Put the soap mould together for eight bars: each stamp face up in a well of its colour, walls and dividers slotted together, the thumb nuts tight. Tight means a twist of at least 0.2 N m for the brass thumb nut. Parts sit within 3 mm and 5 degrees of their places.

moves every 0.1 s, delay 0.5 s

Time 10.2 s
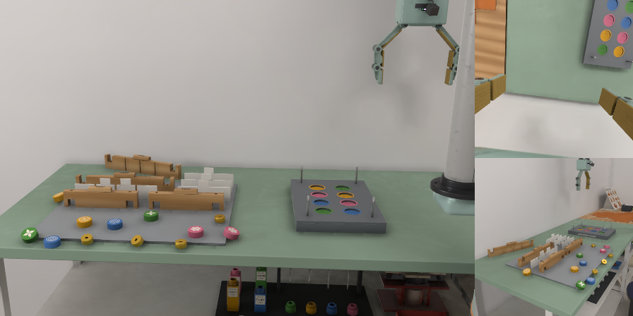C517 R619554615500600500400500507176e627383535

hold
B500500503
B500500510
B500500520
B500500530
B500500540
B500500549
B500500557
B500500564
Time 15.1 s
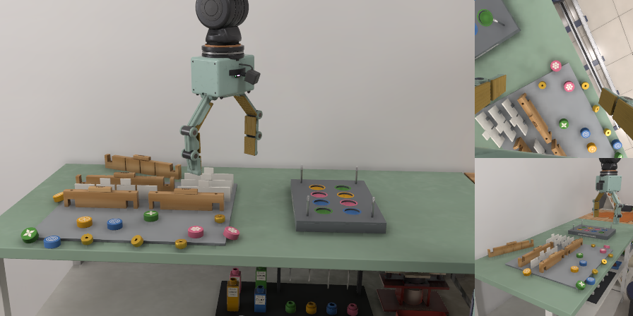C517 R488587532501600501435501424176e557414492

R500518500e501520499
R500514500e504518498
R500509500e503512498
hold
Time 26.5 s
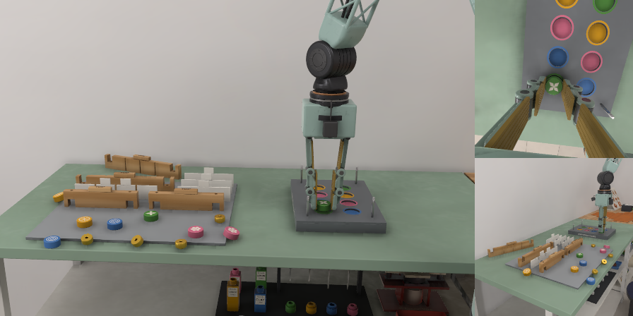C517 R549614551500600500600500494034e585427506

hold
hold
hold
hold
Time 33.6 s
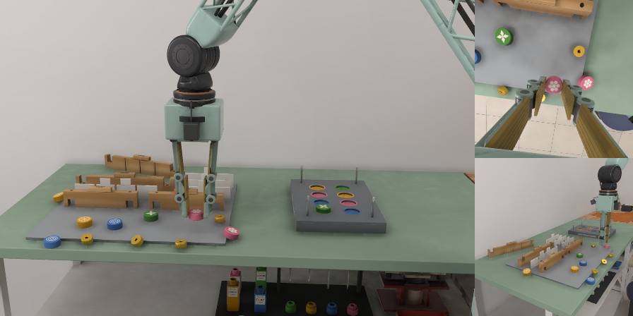C517 R473607528499600501600501494034e548438490

R547500531
R546501530
R547501530
R547500530
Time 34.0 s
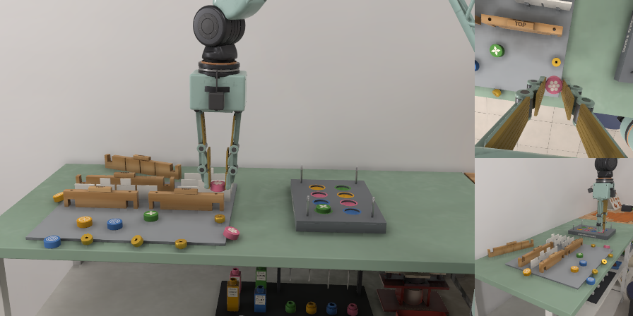C517 R487595537498600500600502494034e562430491

R547501530
R547501530
R547502530
R546504530501499498500
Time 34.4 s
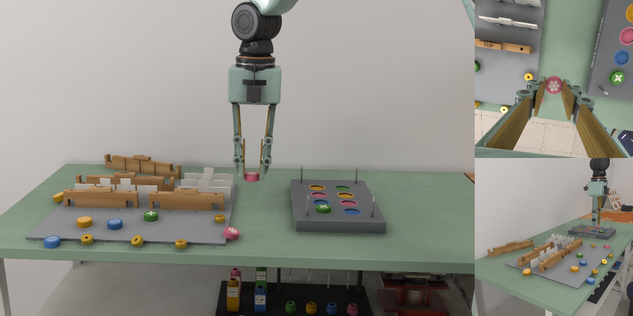C517 R507594550498600499600502494034e574427496

R543506529
R537509525
R529513519
R517521511
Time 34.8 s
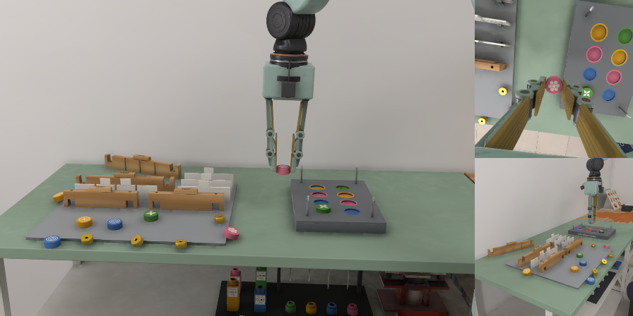C517 R527594564498600499600502494034e584425502

R508527505
R502530501
R500528500501500499500
R500520500
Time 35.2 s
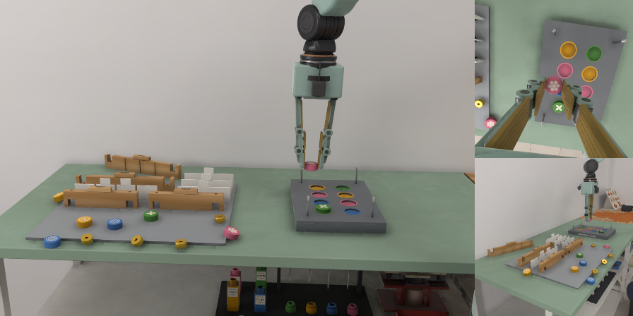C517 R546596576498600499600502494034e592426508

R500512500
R500505499
hold
hold
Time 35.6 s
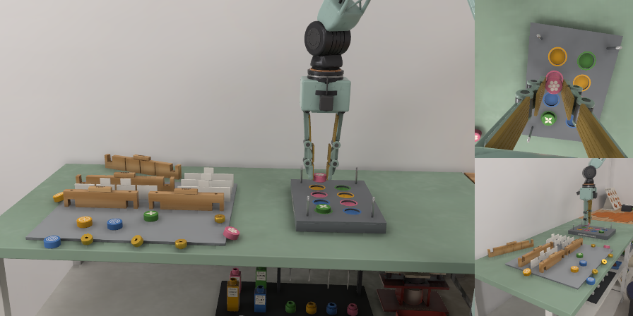C517 R550606579500600499600500494034e589430516

hold
hold
R500501500
R500502500
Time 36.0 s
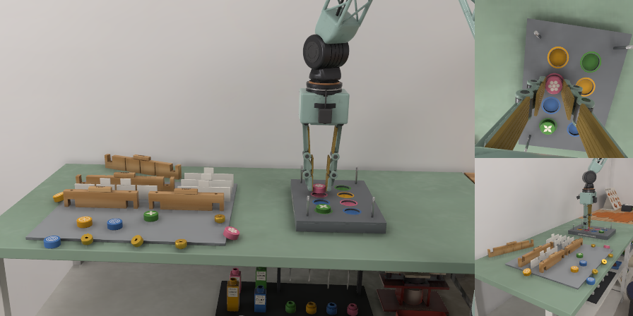C517 R550613579500600500600500494034e586432520

R500503500
R500504500
R500504500
R500504500
R500504500
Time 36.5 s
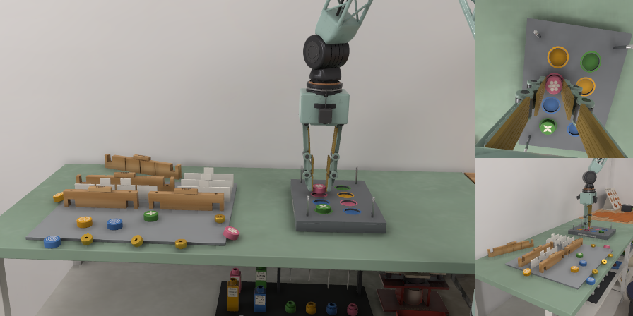C517 R550613579500600500600500494034e586432520

R500505500
hold
hold
R500500500
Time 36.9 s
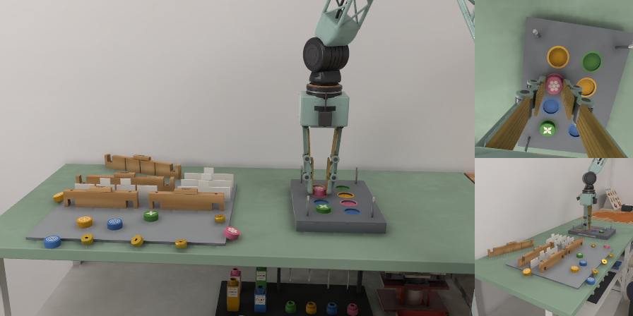C517 R550614579500600500600500494034e586433521

hold
hold
hold
hold
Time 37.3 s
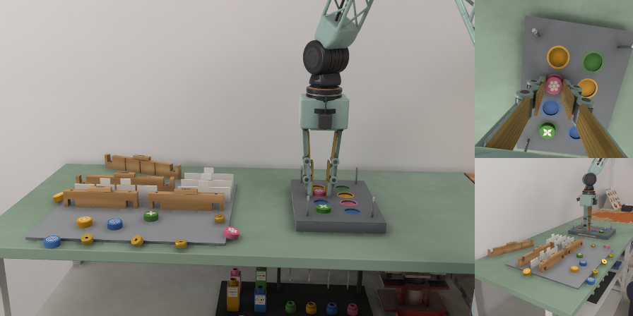C517 R550616579500600500600500494034e585434522

hold
R500500500500500500510
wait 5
R500495500
R500489500
R500479500
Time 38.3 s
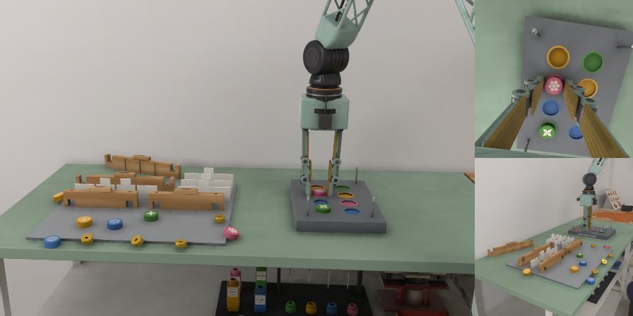C517 R550616579500600500600500494044e585434522

R500473500
R499470499
R496472499499500500510
R485477495
R473483490
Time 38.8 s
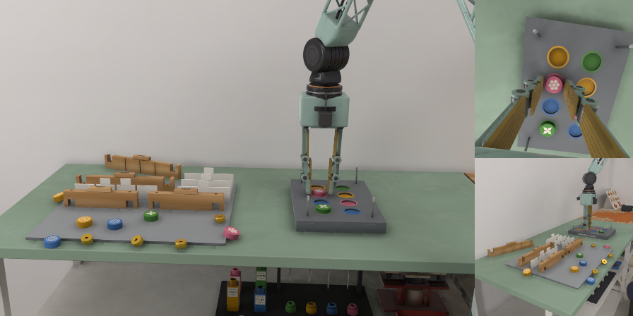C517 R550614579500600500600500494044e586433520

R461490485500500499500
R453494483
R449498481
R449500481499500501500
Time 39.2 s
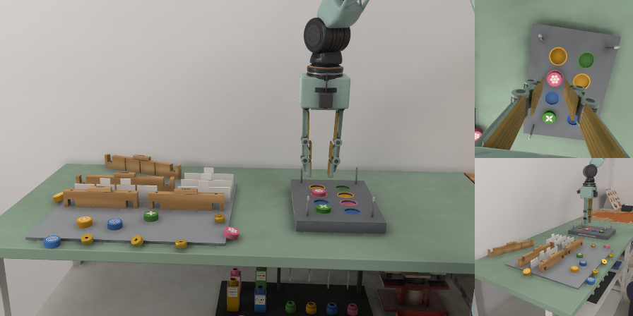C517 R550601578500600500600500494044e591428512

R449500480
R448500481
R449501481
R449501481
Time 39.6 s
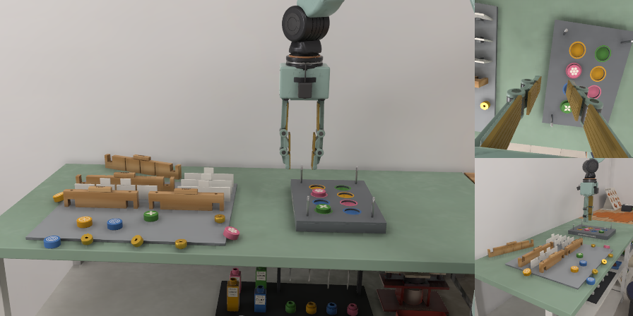C517 R534596573501600501600499494054e585427507

R449501481
R449501481
R449501481
R449501480
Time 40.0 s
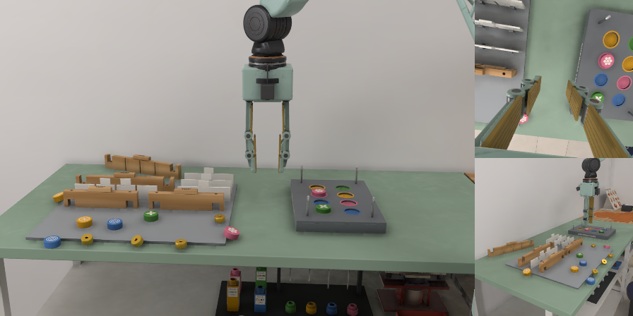C517 R512595564502600501600498494054e573430504

R449501481
R449501481499501502500
R449501482
R449501482
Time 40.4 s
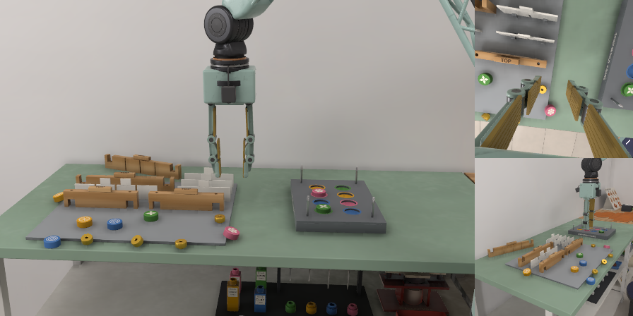C517 R490595556502600501600498494054e561435501

R449501481
R449501481
R449501482
R449501482
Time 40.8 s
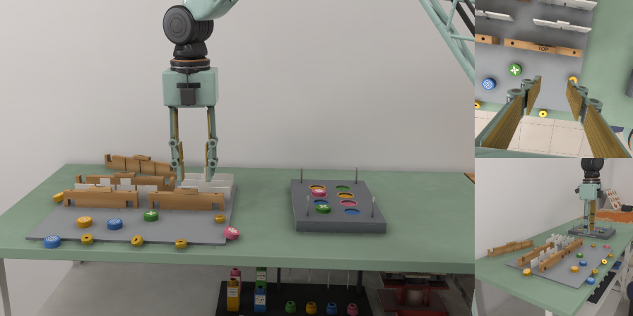C517 R468595547502600500600498493054e548441498

R449502481
R449502481
R449502481
R449504482
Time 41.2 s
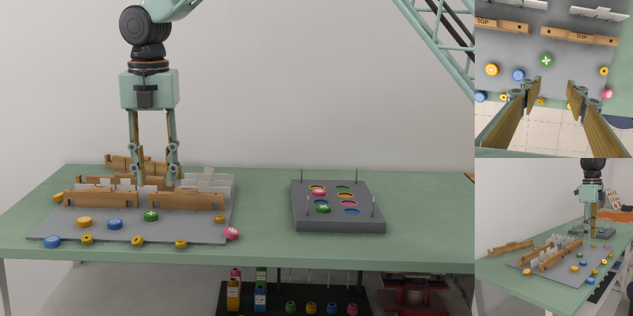C517 R446595539502600500600498493054e535449495

R449508482
R452515483
R459523485
R468529489
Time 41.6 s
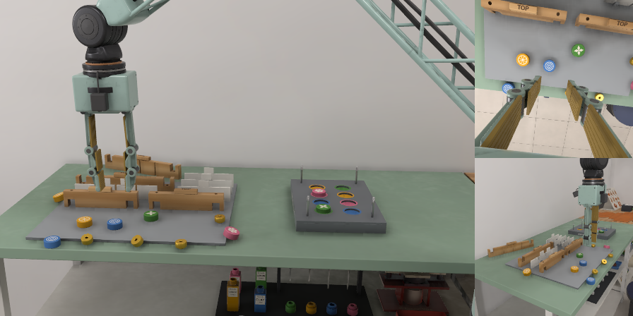C517 R423595530502600500600498493054e521459492

R479530493
R489527497
R496520499
R499513500
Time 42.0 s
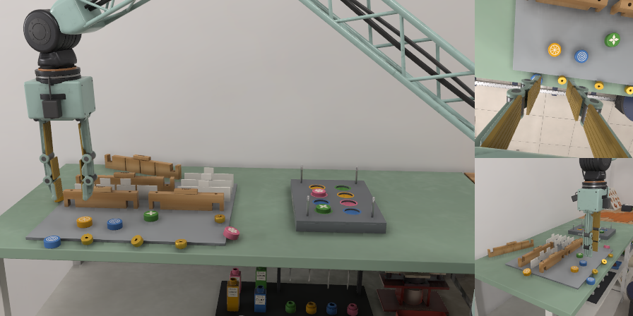C517 R402598522502600500600498493054e506474489

R500505501
hold
hold
hold
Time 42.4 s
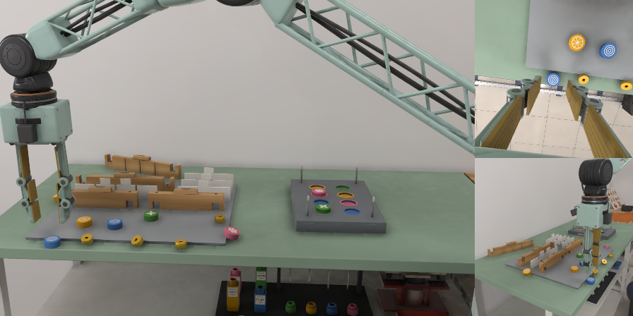C517 R392610518502600500600498493054e497486488

R500505500
R501510499
R501516499
R500518499
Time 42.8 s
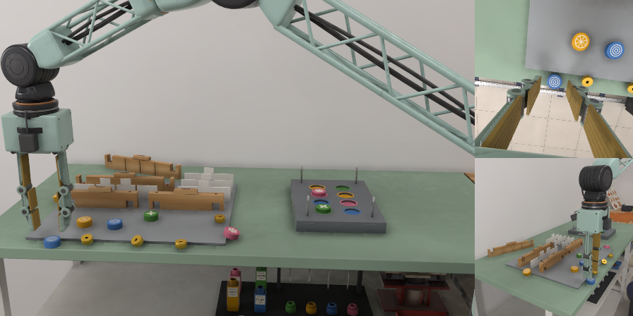C517 R392614519500600500600500493054e497486488

R500516500
R500510500
R500504500
hold
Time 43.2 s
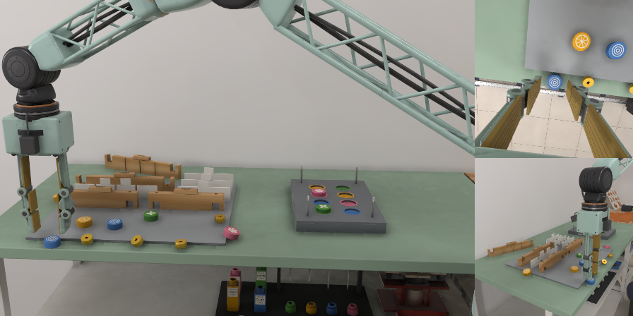C517 R392616518500600500600500493054e497487488

hold
R500499500501501500469
hold
R500500500500500500500
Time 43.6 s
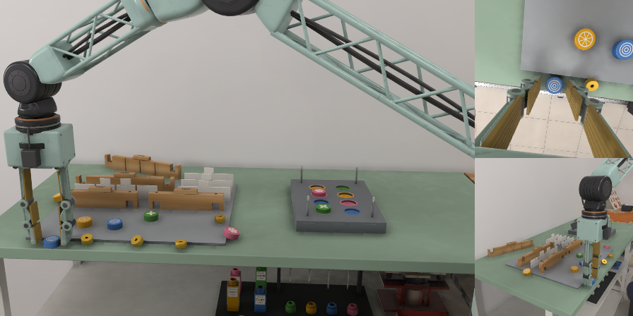C517 R392622518500600500600500493054e495489488

hold
hold
hold
hold
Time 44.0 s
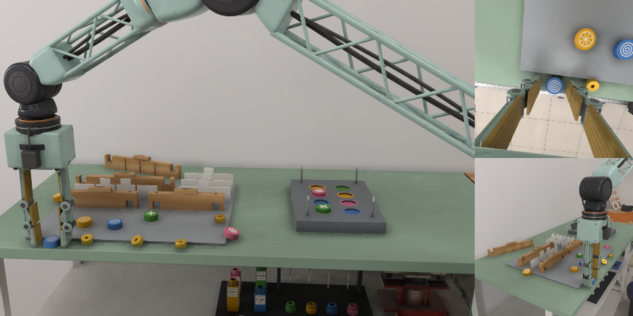C517 R392622518500600500600500493053e495489488

hold
R500495500
R500488500
R500478500
R502470500
R508461501
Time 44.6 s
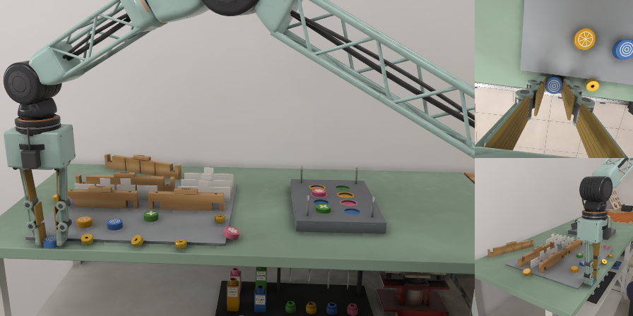C517 R392622518500600500600500493035e495489488

R516455503
R529460506
R541470508
R549481509
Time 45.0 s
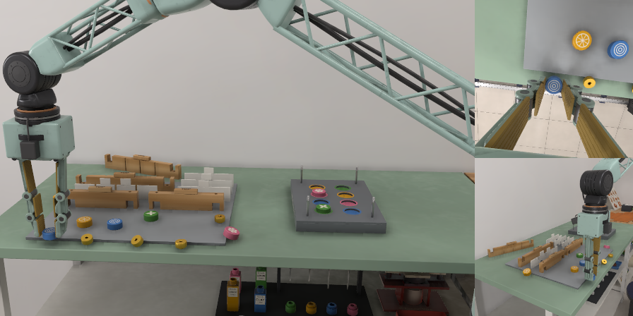C517 R392616518500600500600500493035e497487488

R552489509
R554495509
R554498510
R554499509
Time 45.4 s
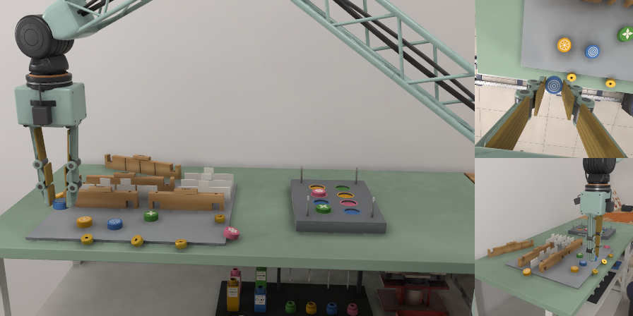C517 R401598520499600501600501493035e506474487

R553500510
R554500509
R554500510
R554500509
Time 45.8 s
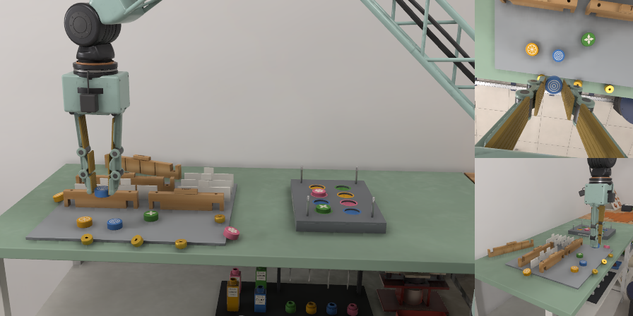C517 R424594524498600500600502493035e522456488

R553500510500499498500
R553500510
R554499510
R554500509
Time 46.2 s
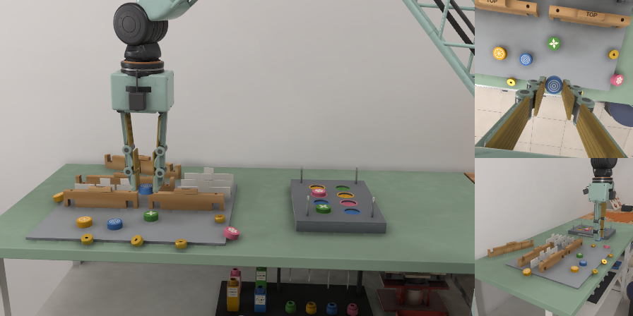C517 R448594528498600500600502493035e537445489

R554500509
R554500510500500497500
R554499510
R553500510
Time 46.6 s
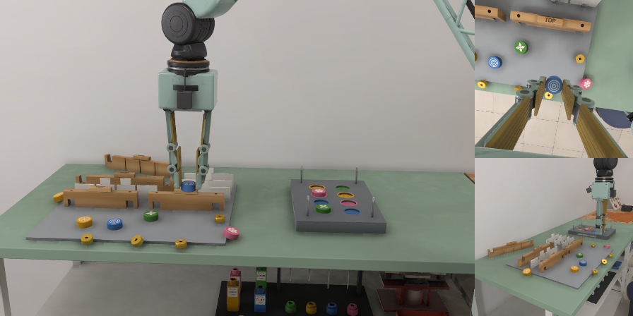C517 R471594533498600500600502493035e552435490

R554500510
R553500510
R554500510
R554500510
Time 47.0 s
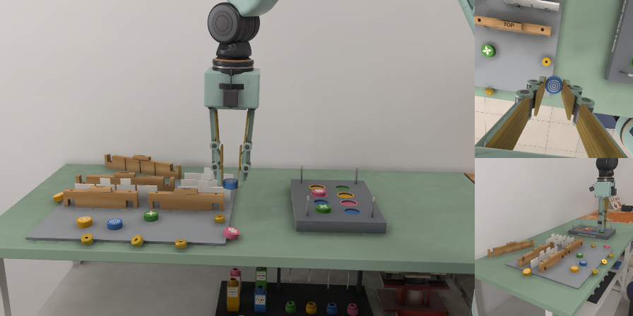C517 R495594537498600500600502493035e566428490

R554500510
R553500510
R553501510
R553503509
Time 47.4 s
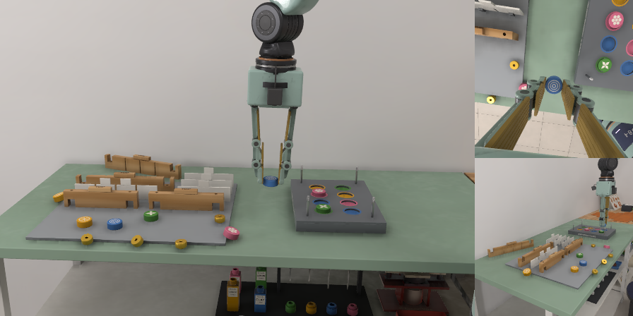C517 R518594541498600500600502494035e580423490

R551505509
R543508509
R534513507
R521521505
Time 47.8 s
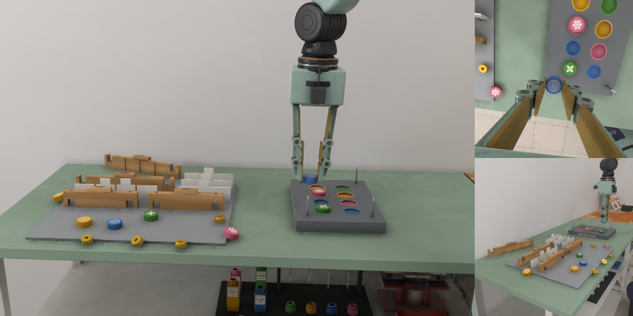C517 R542594546498600500600502493035e593419489

R509527502
R502529501
R500527501
R500519500
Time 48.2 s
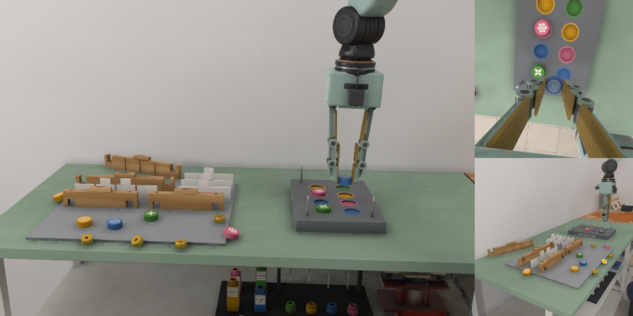C517 R562597549497600499600503493035e602417490

R500511500
R500505500
hold
hold
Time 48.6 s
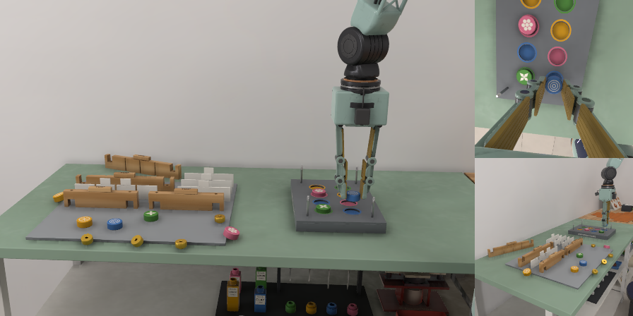C517 R566608550500600500600500493035e598421499

hold
R500500500500499500500
R500501499
R500503499
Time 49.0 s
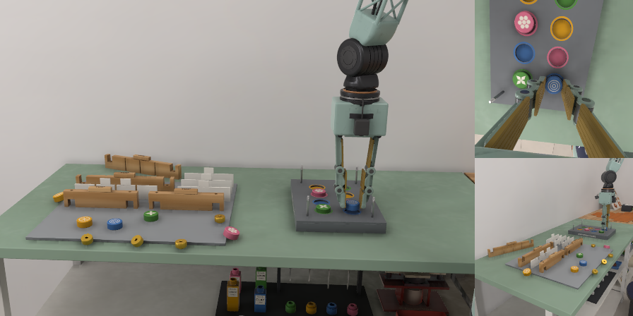C517 R566613550500600500600500493035e595423504

R500505500
R500505500
R500505500
R500504500
R500504500
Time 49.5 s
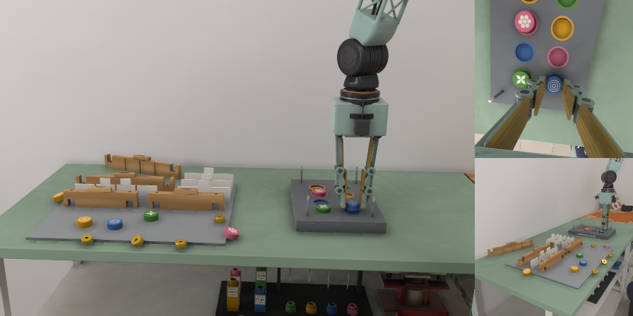C517 R566613550500600500600500494035e595423504

R500499500
hold
hold
hold
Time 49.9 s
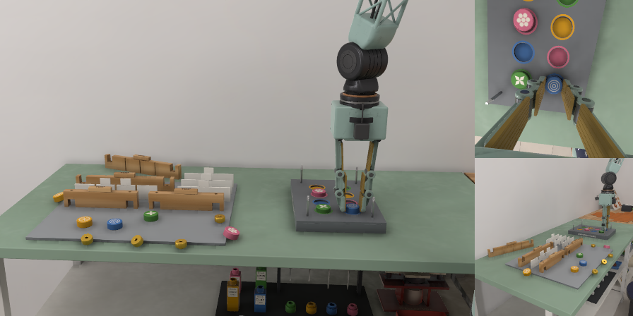C517 R566615550500600500600500494035e594424506

hold
hold
hold
hold
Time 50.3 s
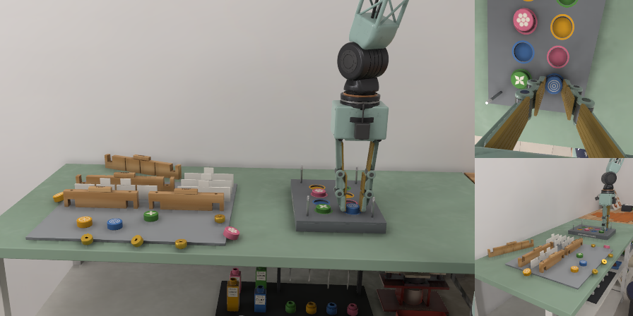C517 R566615550500600500600500494035e594424506

R500501500
R500503500
R500504500
hold
R500500500
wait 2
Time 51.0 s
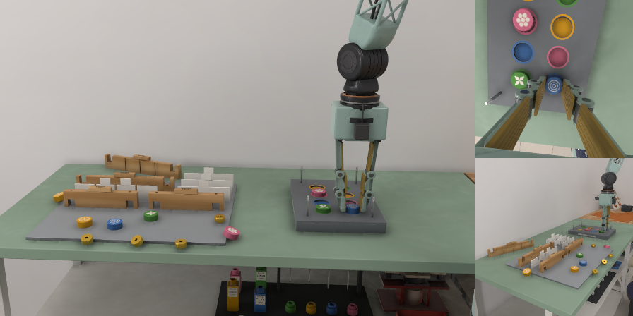C517 R566615550500600500600500494035e594424506

hold
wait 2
R500500500500500500510
R500500500500500501509
hold
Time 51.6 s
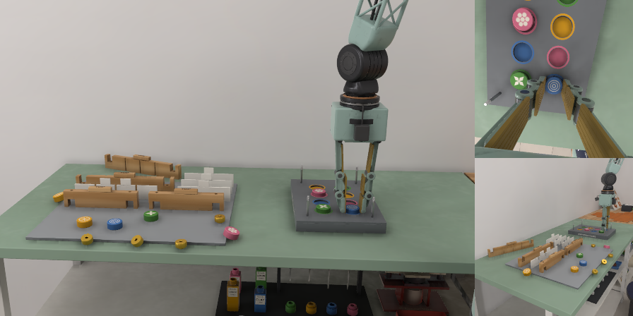C517 R566616550500600500600500494035e593425507

hold
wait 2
R500495500
R500488500
R500478500
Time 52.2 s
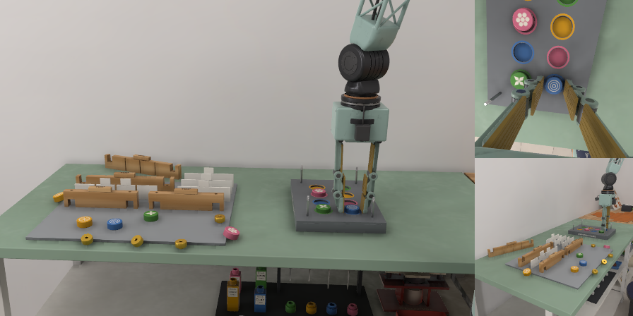C517 R566616550499600500600501494044e594425507

R500472500
R499470499
R495473499499502500510
R483479496499506500500
R470484491499512500500
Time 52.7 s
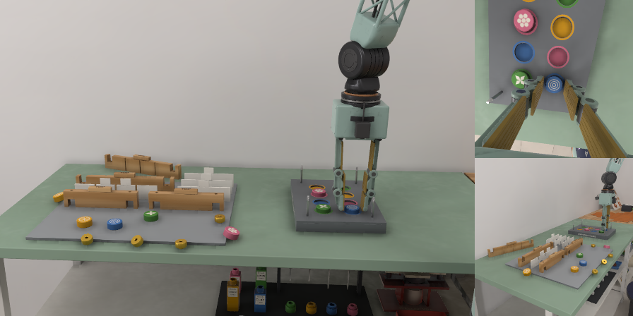C517 R566613550499600500600501494044e595423505

R458490487499521501500
R452494485499529502500
R449498485499532504500
R450499484498532504500
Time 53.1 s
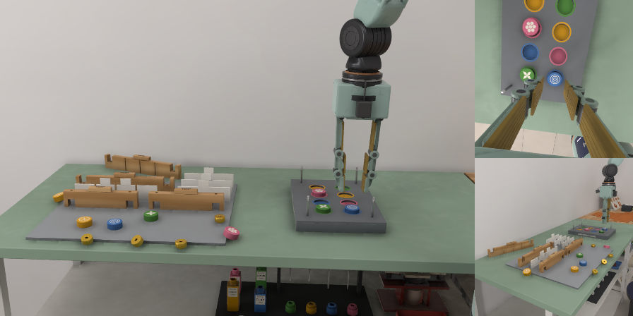C517 R566601549499600500600501493044e602418494

R450500485498533505500
R449501484498533505500
R449501484497532505500
R449502484497532505500
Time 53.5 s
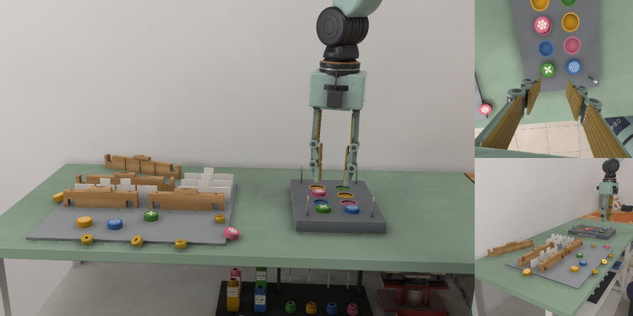C517 R549596544499600501593501464054e597418488

R450506485497533506500
R451510484497532506500
R456518486496528505500
R463524489496524504500
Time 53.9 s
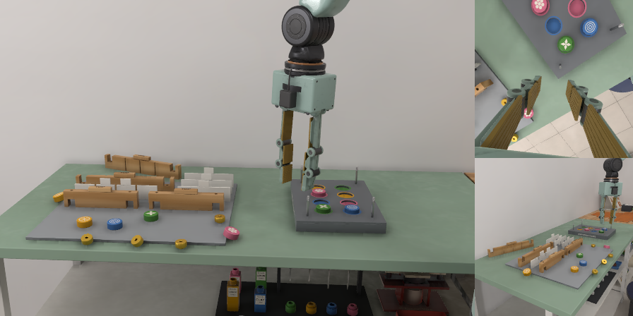C517 R528595538496600502564504424054e587420487

R476527493498515504500
R486525495499507504500
R494519497
R498513499
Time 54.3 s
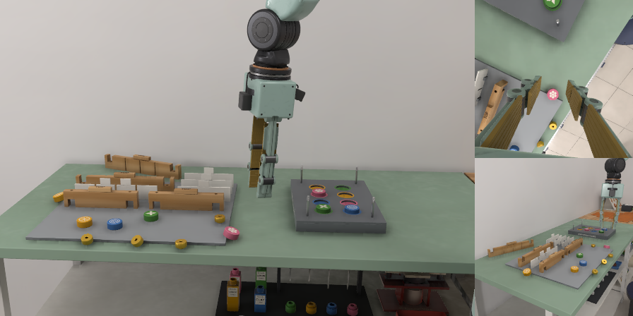C517 R506598531493600502520504402054e576423486

R500506500
hold
hold
hold
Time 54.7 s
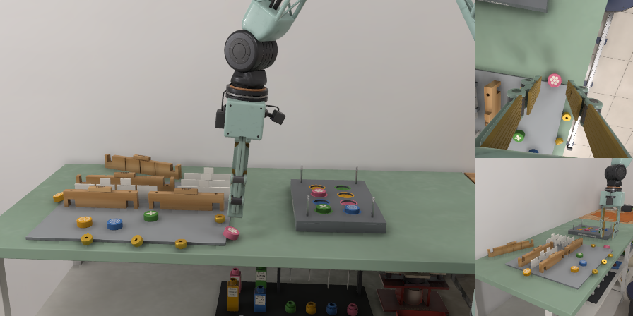C517 R495608527491600502496501400054e563429489

R499505500
R498510500
R497516500
R498518500
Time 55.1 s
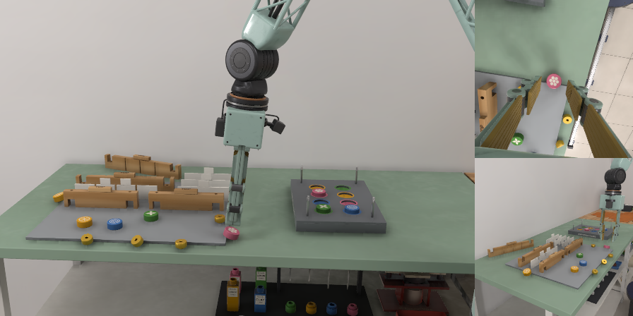C517 R494612527489599501496501400054e561431491

R498515501500500500500
R499509500
R499504500
R500501500
